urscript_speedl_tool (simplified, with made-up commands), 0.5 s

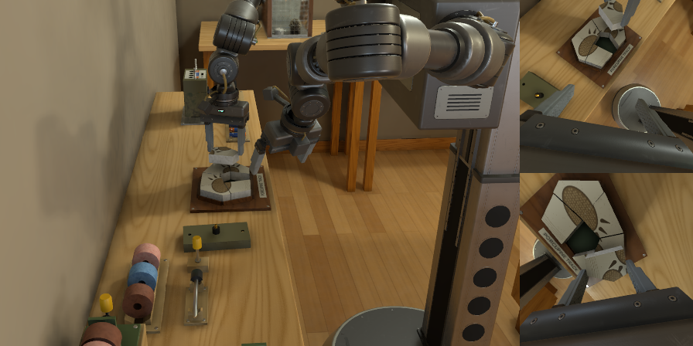R -85 563 1311, 0 100 0, -96 0 26, 68. L 41 512 1115, -24 87 43, 87 0 49, 110. Camera 646, 0 43 90, 100 0 0

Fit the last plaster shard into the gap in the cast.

right: speedl(in_tool([0.059, -0.050, -0.002, 0.00, 0.00, -0.69]), a=5)
right: rq_move(120)
left: speedl(in_tool([0.000, 0.000, 0.000, 0.00, 0.00, 0.00]), a=5)
left: rq_move(0)
